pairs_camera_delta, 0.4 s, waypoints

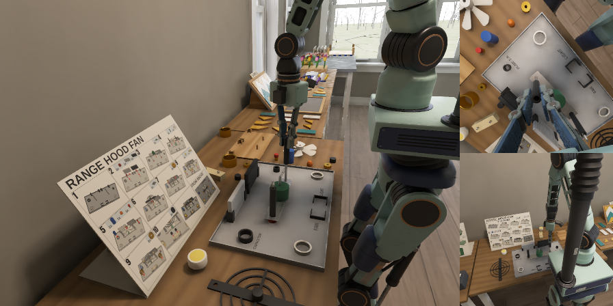R 178 -40 888, 6 90 44, 66 29 -69, 17. Base. Camera 535, -5 -90 -44

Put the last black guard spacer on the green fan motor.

position x=+3 y=+51 z=+25 rotation rx=+0.4 ry=+0.0 rz=+0.0 grip=-9 | base forward=+0 left=+0 turn_left=+0.0
